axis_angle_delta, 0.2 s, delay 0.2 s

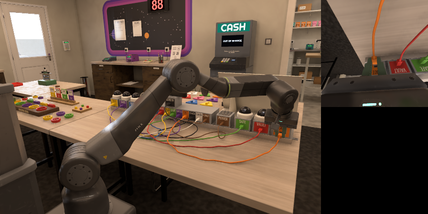R 656 -514 66, 50 -2 -87, 3 100 -1, 14. Base. Camera -304 -561 453, 80 53 -29, 55 -84 -3

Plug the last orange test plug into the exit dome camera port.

position: 1.9 -0.1 -0.9; rotation: -0.05 -0.36 0.93 1.1; gripper: 0.0
base: 0.0 0.0 0.0
